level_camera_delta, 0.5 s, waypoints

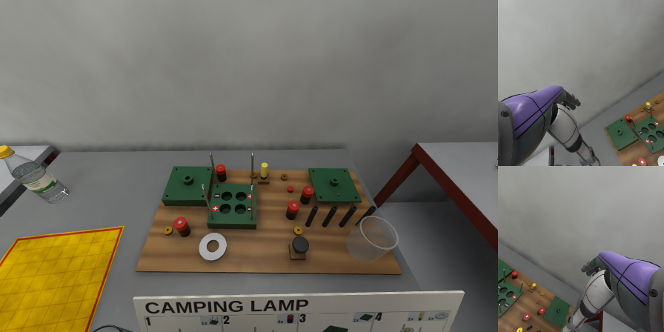R 178 -6 290, 0 100 0, 0 0 100, 96, tips 15 -12 123, 21 106 124, 4 106 125, -13 107 122. L -231 14 287, 0 100 0, 0 0 -100, 96, tips 15 12 123, 21 -106 124, 4 -106 125, -13 -107 122. Base. Head 0 47. Camera 1287, 0 73 68, 100 0 0

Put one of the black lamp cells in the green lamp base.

R499499498500500500500 L499499498500500500500 B525493506
